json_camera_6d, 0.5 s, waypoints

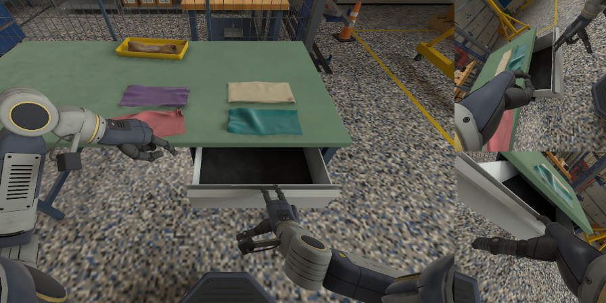R 123 206 588, 0 54 84, 0 -84 54, 72, tips 107 0 79, 30 141 98, 5 33 82, -13 147 96, -26 56 111. L -195 21 503, 5 59 80, -86 43 -26, 0, tips 33 -78 95, 28 -110 121, 6 -40 64, -10 -38 59, -22 -37 54. Base. Head 0 52. Camera 1374, 0 -61 -79
{"right": {"position": [0.123, 0.206, 0.588], "rotation": [-1.000, -0.004, -0.001, 0.002, -0.840, 0.542], "gripper": 0.072, "thumb": [0.107, 0.000, 0.079], "index": [0.030, 0.141, 0.098], "middle": [0.005, 0.033, 0.082], "ring": [-0.013, 0.147, 0.096], "little": [-0.026, 0.056, 0.111]}, "left": {"position": [-0.195, 0.021, 0.503], "rotation": [0.503, 0.680, -0.534, -0.863, 0.431, -0.263], "gripper": 0.000, "thumb": [0.033, -0.078, 0.095], "index": [0.028, -0.110, 0.121], "middle": [0.006, -0.040, 0.064], "ring": [-0.010, -0.038, 0.059], "little": [-0.022, -0.037, 0.054]}, "base": [0.000, 0.000, 0.000], "head": [-0.001, 0.909]}

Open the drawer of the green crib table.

{"right": {"position": [0.124, 0.226, 0.583], "rotation": [-1.000, 0.004, -0.007, -0.007, -0.791, 0.611], "gripper": 0.056, "thumb": [0.108, 0.000, 0.079], "index": [0.030, 0.132, 0.107], "middle": [0.005, 0.033, 0.082], "ring": [-0.011, 0.135, 0.108], "little": [-0.022, 0.058, 0.112]}, "left": {"position": [-0.195, 0.021, 0.504], "rotation": [0.503, 0.680, -0.534, -0.863, 0.431, -0.263], "gripper": 0.000, "thumb": [0.033, -0.078, 0.094], "index": [0.028, -0.110, 0.121], "middle": [0.006, -0.040, 0.064], "ring": [-0.010, -0.037, 0.059], "little": [-0.022, -0.037, 0.055]}, "base": [0.000, 0.000, 0.000], "head": [-0.001, 0.910]}
